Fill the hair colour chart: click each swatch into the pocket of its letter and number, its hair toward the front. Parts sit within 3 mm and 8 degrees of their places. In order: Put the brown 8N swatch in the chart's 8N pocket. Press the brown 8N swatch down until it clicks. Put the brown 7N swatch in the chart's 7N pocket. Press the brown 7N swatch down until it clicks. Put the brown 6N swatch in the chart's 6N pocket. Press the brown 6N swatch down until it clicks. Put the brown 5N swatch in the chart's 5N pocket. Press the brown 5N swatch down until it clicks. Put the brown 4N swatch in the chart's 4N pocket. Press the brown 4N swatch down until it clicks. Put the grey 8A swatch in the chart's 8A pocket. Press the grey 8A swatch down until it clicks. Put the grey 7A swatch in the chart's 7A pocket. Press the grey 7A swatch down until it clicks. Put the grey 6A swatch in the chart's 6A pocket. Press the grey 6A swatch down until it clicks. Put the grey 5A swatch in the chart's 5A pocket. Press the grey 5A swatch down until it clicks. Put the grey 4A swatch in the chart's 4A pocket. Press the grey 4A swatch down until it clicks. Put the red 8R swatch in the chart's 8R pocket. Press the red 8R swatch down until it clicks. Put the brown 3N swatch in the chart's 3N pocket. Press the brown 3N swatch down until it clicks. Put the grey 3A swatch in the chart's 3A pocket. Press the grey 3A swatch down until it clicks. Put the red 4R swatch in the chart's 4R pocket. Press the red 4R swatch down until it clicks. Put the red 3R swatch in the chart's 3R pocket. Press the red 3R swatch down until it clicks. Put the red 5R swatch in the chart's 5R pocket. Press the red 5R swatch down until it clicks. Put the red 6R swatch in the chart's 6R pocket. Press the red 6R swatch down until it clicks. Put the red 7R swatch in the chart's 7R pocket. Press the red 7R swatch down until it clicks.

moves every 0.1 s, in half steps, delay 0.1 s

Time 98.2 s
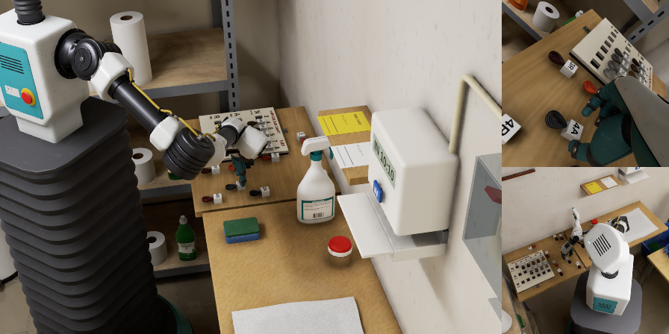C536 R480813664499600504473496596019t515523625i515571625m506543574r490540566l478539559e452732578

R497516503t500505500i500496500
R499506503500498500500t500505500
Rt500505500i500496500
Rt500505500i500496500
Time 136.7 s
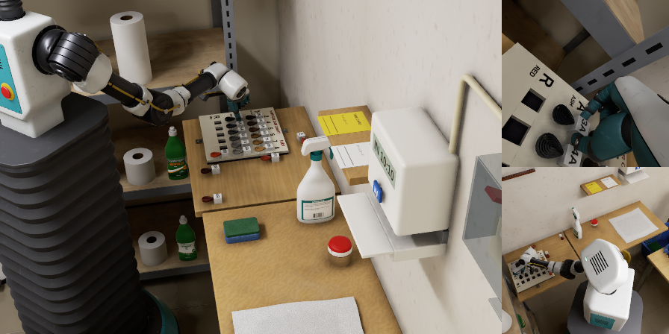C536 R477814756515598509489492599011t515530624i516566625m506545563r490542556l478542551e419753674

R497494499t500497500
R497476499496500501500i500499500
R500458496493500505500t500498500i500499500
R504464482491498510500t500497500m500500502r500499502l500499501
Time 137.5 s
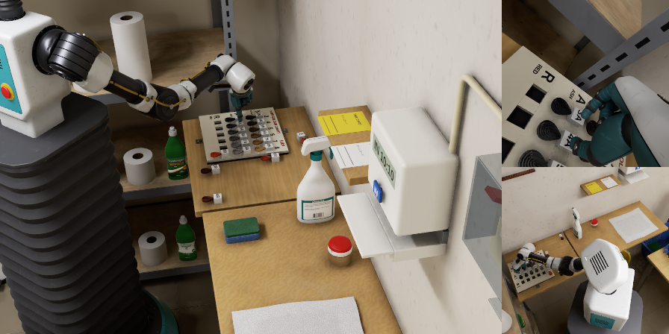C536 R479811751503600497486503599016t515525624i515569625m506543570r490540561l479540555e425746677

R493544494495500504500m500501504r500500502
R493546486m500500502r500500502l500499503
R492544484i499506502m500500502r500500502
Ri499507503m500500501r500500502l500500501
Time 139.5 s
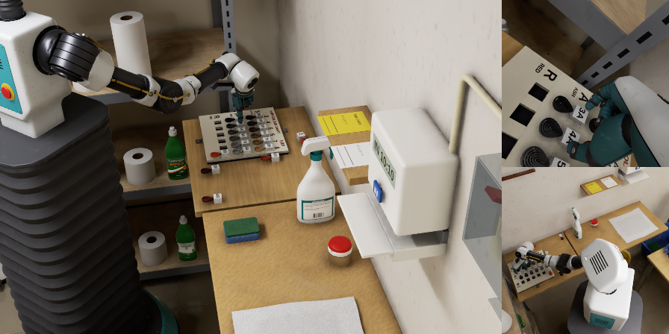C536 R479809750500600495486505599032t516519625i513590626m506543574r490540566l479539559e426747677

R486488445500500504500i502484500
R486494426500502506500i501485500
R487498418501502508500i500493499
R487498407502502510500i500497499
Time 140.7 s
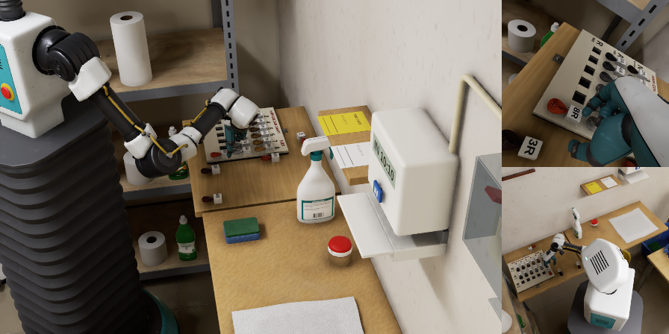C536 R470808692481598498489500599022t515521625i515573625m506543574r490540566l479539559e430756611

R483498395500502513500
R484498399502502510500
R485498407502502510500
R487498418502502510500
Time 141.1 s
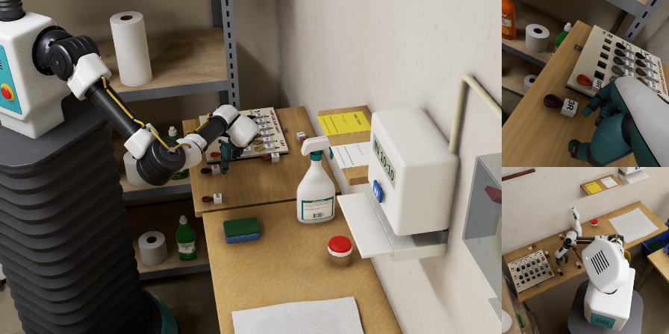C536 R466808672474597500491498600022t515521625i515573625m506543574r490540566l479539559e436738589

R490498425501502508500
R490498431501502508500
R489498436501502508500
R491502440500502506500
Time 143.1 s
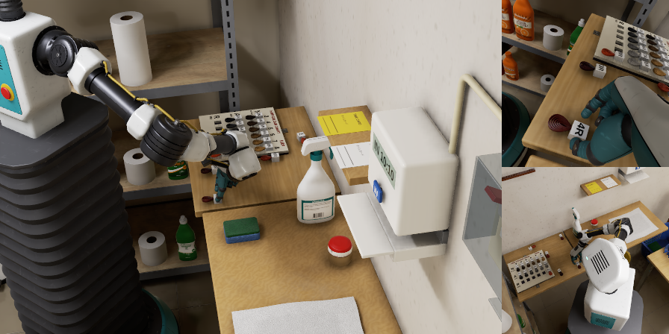C536 R463815649465594501492496600015t515525625i515568625m506543574r490540566l479539559e440722580

R498508501498500501500t500505500i500495500
Rt500505500i500495500
Rt500505500i500495500
R499494503t500503499i500497499
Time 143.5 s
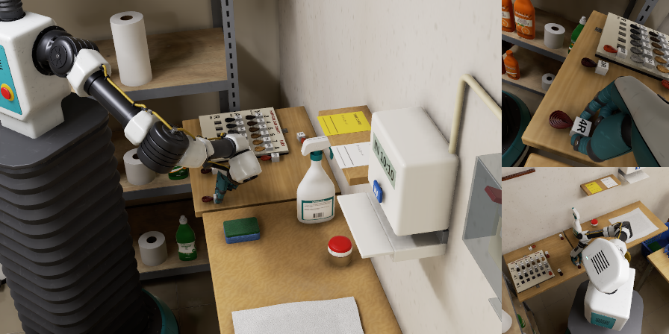C536 R463817649465594501492496600009t515530625i515564626m506543574r490540566l479539559e439725580

R498482501t501508498i501492498m500500499r500500499l500500499
R500466504t501513496i502487496m500500497r500500497l501500497
R499452526t501515495i502486495
R497448550t501516495i502485495m500500497r500500497
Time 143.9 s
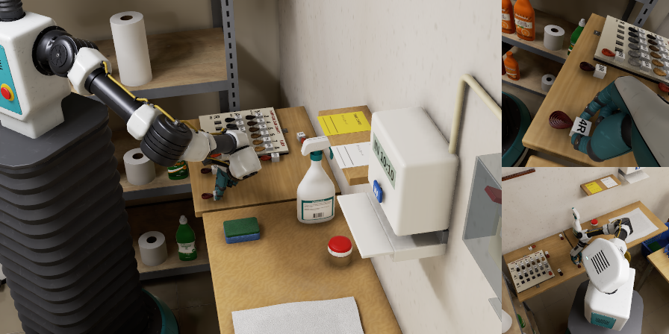C536 R463811651465594501492496600007t515531624i515563625m506543572r490540563l479539557e443717581

R498462565500498500500m500500497r500500497l501500498
R500480568m500500497l500500498
R497492573m500500497r500500497l500500498
R497496580m500500497r500500497l500500498
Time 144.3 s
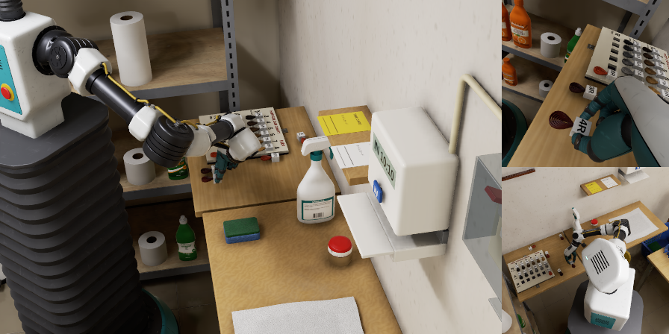C536 R463806664465594500491496600007t515531624i515562625m507544568r490540560l479539555e441727584

R497496591
R497498601500498500500m500500497r500501498l500501498
R497498608
R497498614
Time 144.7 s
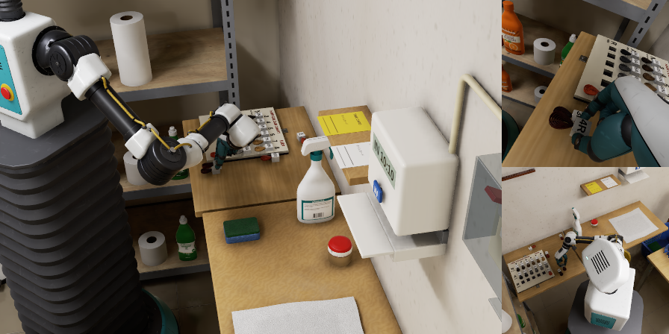C536 R463806683465594500490496599007t515531624i515562625m507544565r491540557l479540552e433749600

R497496614m500501498r499501499l500501499
R498498611501498497500
R498498611
R496496612r500502499l500501499
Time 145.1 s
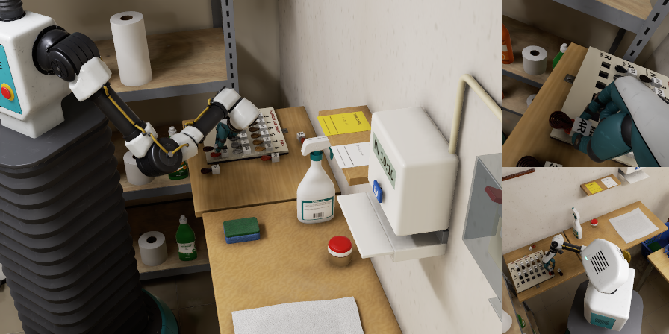C536 R462806706465594500489496599008t515531624i515562625m507545563r490541557l478541551e428761626

R496496612500498500500
R496496612
R498496610
R496498606
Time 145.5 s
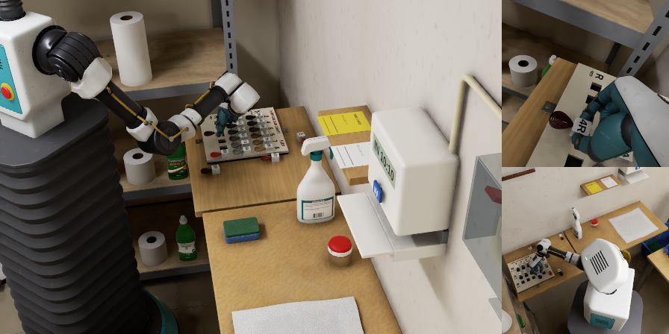C536 R462806729464593500488496599008t515531624i515562625m507545563r490543556l478542551e426759652

R497506591501498497500
R498514569
R497518539
R497518514
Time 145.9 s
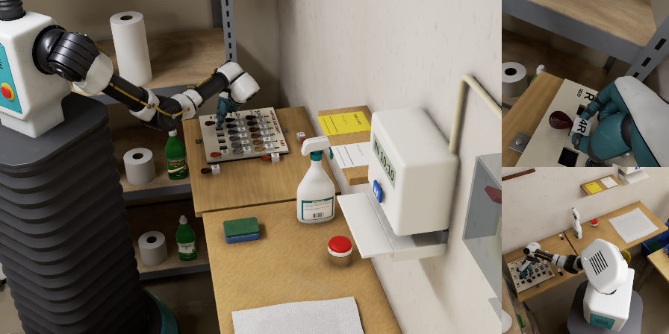C536 R462809744465594499487496599008t515531624i515562625m507545563r490543556l478542551e426752668

R497512499
hold
R497498499
hold
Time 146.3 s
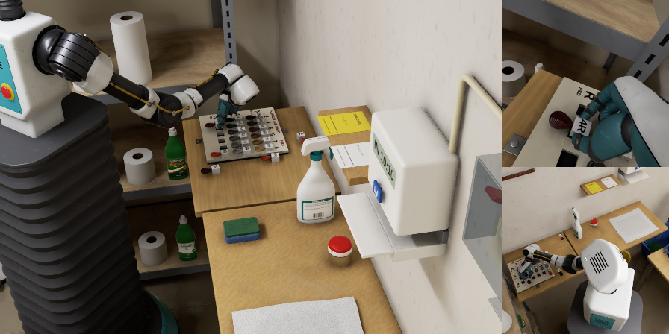C536 R462811744465594500487496599008t515531624i515562625m507545563r490543556l478542551e426752669

hold
R496502500502502499500
R496508500504504499500
R496512500502504499500
R497512499
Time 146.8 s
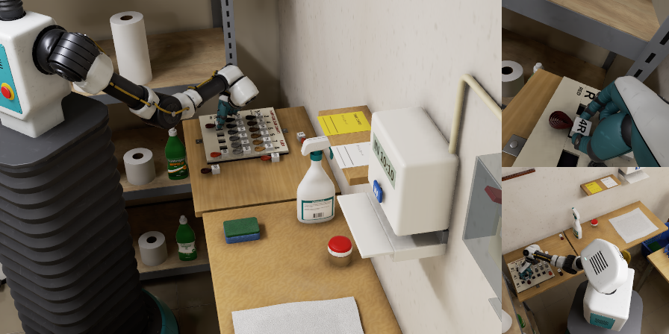C536 R462813744466594502489494599008t515531624i515562625m507545563r490543556l478542551e425753668

hold
hold
R496500501
hold
hold
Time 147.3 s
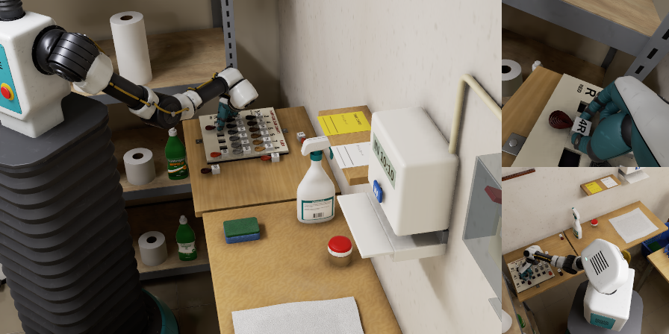C536 R462814744466594501489495599008t515531624i515562625m507545563r490543556l478542551e426752669

R497500499t501508498i501493498
R497498499t499500500i500499500
Rt500498500i500502500
Rt500496500i500504500
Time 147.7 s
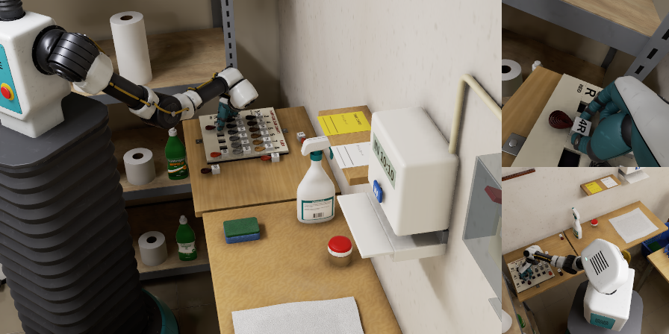C536 R462814744466594501489494599010t515530625i515564626m507545563r490543556l478542551e426752668

Rt500494500i500506500m500500502r500499502l500499501
R497494499501500497500t500494500m500497504r500497503l501497503
R497476499500500496500t499493500m500500506r500498506l500499504
R494456502501500491500m500500506r500499504l500499503
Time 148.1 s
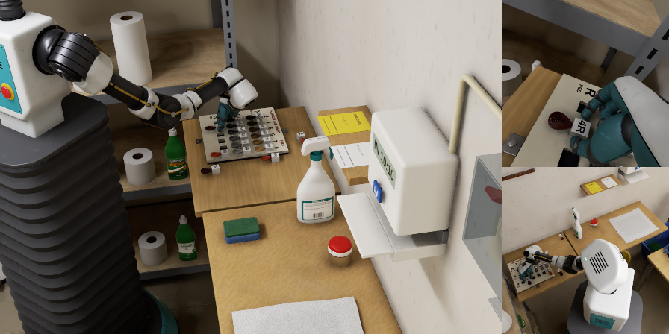C536 R462813744467594502489494599018t515524624i515570626m507543567r490540559l478540553e425753667

R490462521502500482500t500499500m500500506r500500503l501499506
R484486538501498474500t500502500m500500505r500500502
R487502535502498470500m500500502r500500502
R491512516502498470500m499501502r500500502
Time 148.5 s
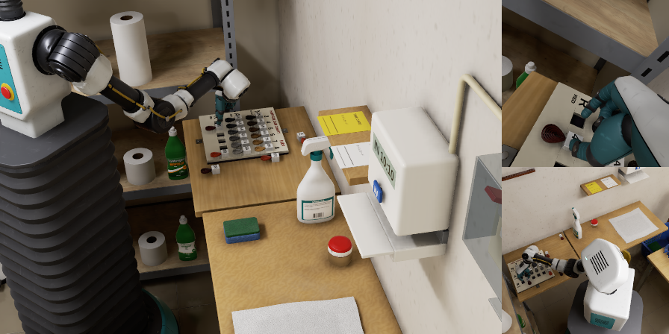C536 R461809749482598503487495599018t515524624i515570626m507543573r490540563l479539559e419756669

R494532496501498480500i500499500r500500502
R494544489r500500502
R494544489m500500501r500500502
hold
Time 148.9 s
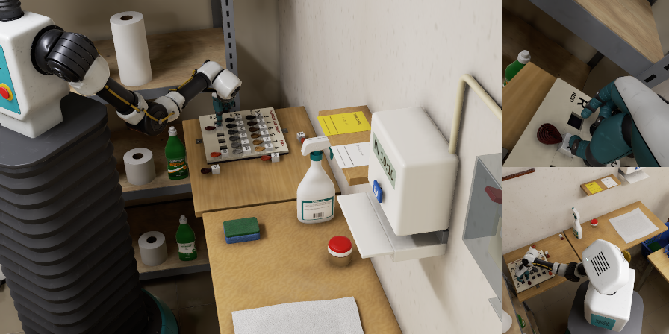C536 R461811749492600504486495599014t517527623i515570626m506544574r490540565l479539559e416757669

R494540496t497496502
Rt497495503
Rt496494503
R491526499t495490503i500503500
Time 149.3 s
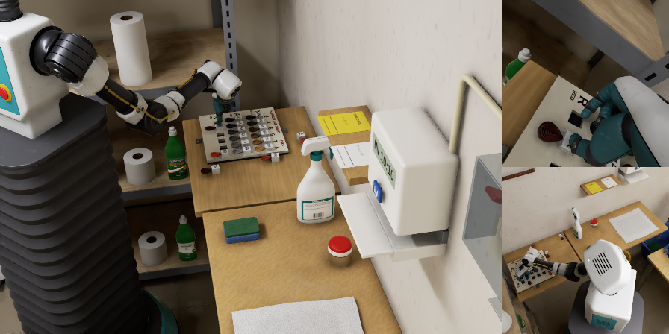C536 R461811749492600503487496599015t518527623i515569626m506543574r490540566l479539559e416757670

R492500503t495489502
R494484496t495489502
R499480479t496489501
R497480452504498499500t500499500
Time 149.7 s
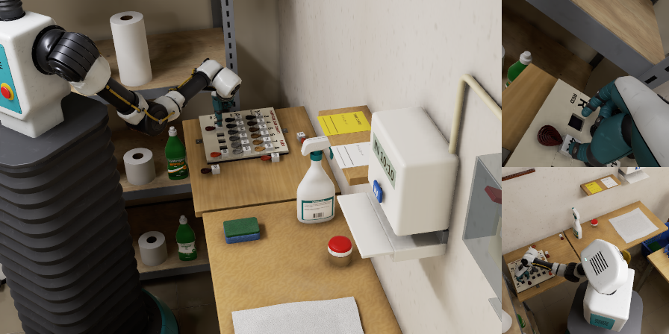C536 R461810748491600502486496599027t512516626i515572626m506544575r490540566l479539559e415759667

R494486419503496497500t502504499
R493492394500496496500t503505499
R495496387500496496500t502504499
R496498384500496496500
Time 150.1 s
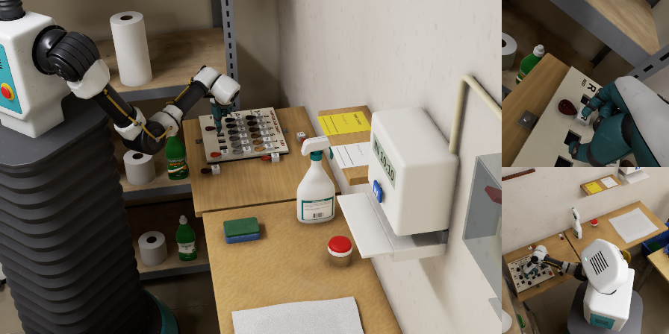C536 R460808729494600503484496599023t514520625i515572626m506544575r490540566l479539559e414766649

R498500384501496497500
R496500384501496497500
R495498382500496496500
R495498382500496496500
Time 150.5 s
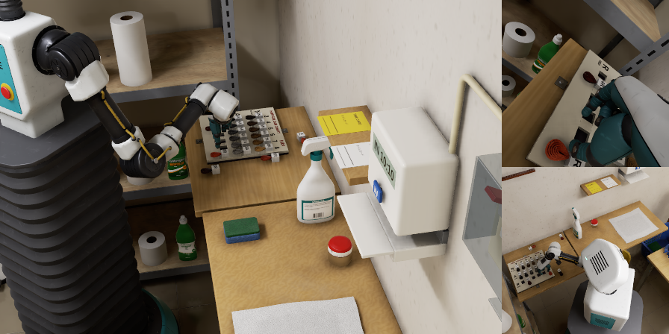C536 R460808705497600504481495598022t515521624i515572626m506544575r490540566l479539559e417766620

R496500384500496496500
R495506406499496498500
R496514444
R499516479
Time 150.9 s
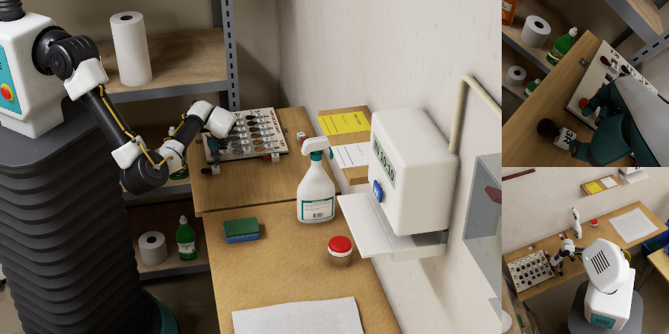C536 R460810686499600505478495598022t515521624i515572626m506544575r490540566l479539559e423755597

hold
R499502503
hold
hold
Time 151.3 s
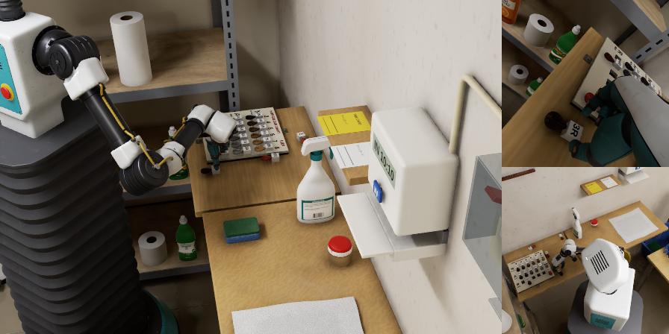C536 R460811686499600504478496598022t515521624i515572626m506544575r490540566l479539559e422755597

hold
R499512503t500505500i499494500
R499526503501498497500
R499526503i500494500
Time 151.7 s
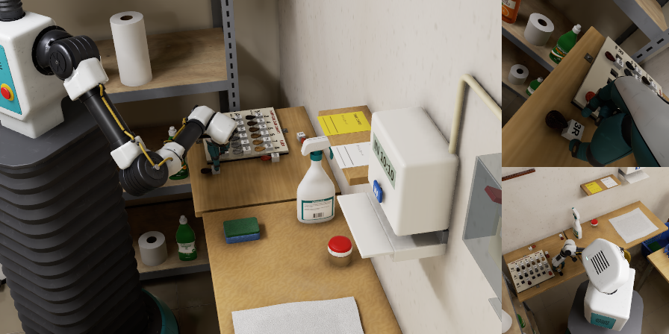C536 R460814686499600504478495597017t515525624i515569626m506544574r490540566l479539559e421756598

R499516503t500504500i500493500
Rt500504500i501493500
Rt500505500i501493500
Rt500502500i500497500
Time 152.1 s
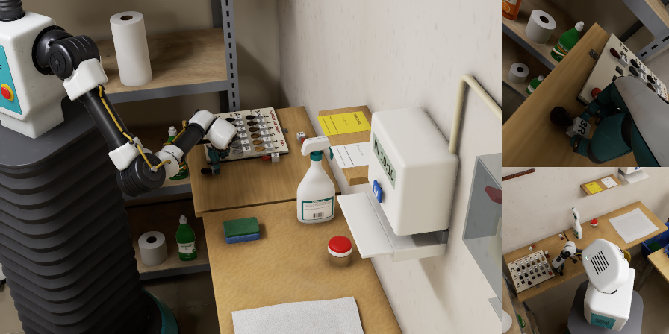C536 R460816686499600505478495597010t515528625i515562626m506544574r490540566l479539559e420758599

R499494503t501505499i501493498m500500499r500500499
R499476503t501511497i502488496m500500497r500500497l500501498
R500456511t502515495i503485494l501500497
R499448543498502501500t501515495i502486495m500500497r500500497l501500497
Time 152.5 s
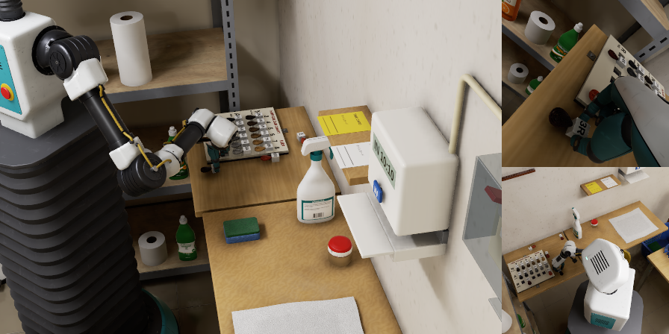C536 R460812687500600505478495597009t515528625i516560626m506544572r490540564l479539558e421756598

R500452581t501517495i502485495m500500497r500500497l501500497
R499470607500504500500m500500497r500500497
R500488615500504500500m500500497r500500497l500500498
R498498618500504500500t502515496m500500497r500500497l500500498
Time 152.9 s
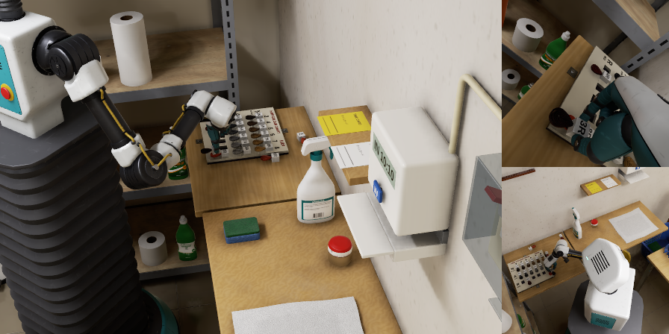C536 R460806705499600505480495598008t515529624i516561626m506544569r490540560l479539555e417766620

R498496618500504500500
R498496616499504498500m500500497r500501498l500501498
R497496614499504498500
R498496616500504500500m500500497r499501498
